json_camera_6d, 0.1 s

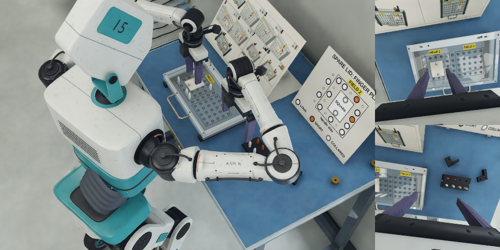R 160 -8 1556, 4 58 81, 46 71 -53, 128. L 23 -182 1733, 3 58 81, 46 72 -53, 54. Base. Camera 1402, -4 -58 -82
{"right": {"position": [0.160, -0.008, 1.556], "rotation": [0.885, -0.400, 0.238, 0.463, 0.710, -0.530], "gripper": 0.128}, "left": {"position": [0.023, -0.182, 1.733], "rotation": [0.888, -0.388, 0.247, 0.459, 0.717, -0.525], "gripper": 0.054}, "base": [0.000, 0.000, 0.000]}

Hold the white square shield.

{"right": {"position": [0.160, -0.008, 1.555], "rotation": [0.885, -0.401, 0.238, 0.464, 0.710, -0.529], "gripper": 0.128}, "left": {"position": [0.023, -0.177, 1.738], "rotation": [0.887, -0.394, 0.242, 0.461, 0.715, -0.526], "gripper": 0.054}, "base": [0.000, 0.000, 0.000]}
